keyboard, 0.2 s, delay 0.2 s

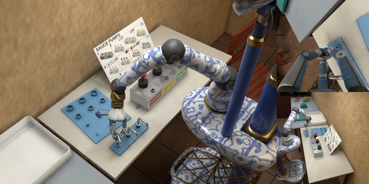R -123 1240 894, -7 83 -55, 28 55 79, 0, tips 0 -3 145, 6 5 146, -6 5 144. Base. Camera 2153, -1 72 69, 100 1 0

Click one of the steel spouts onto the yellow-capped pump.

> d1 f7 s1 z19
